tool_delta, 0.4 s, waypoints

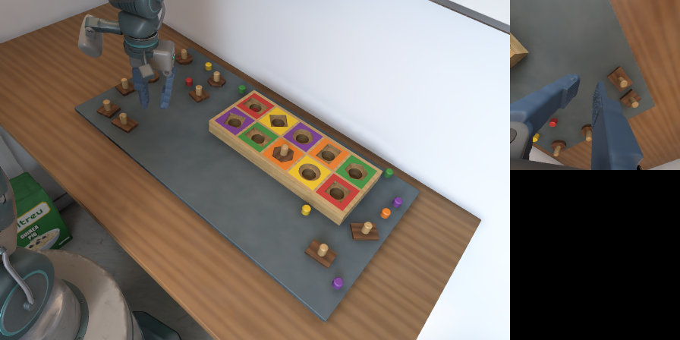R -190 579 648, -5 100 0, -100 -5 1, 26. Base. Camera 659, 7 78 63, 100 -9 0

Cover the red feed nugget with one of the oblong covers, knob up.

R513567516506500500500 B500500500
